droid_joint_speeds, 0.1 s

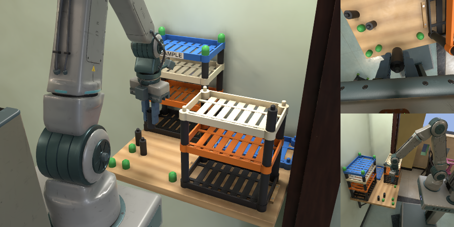R joints -3 19 -1 127 1 36 17, 422 19 946, 0 1 -100, -27 -96 -1, 22. Torso joints 523. Base. Camera -438 -397 1473, 81 33 -47, 37 -93 -3

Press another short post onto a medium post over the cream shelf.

[0.21, -0.45, -0.11, -0.07, -0.01, 0.52, -0.31, 1.00, 0.000, 0.000, 0.000, 0.00]
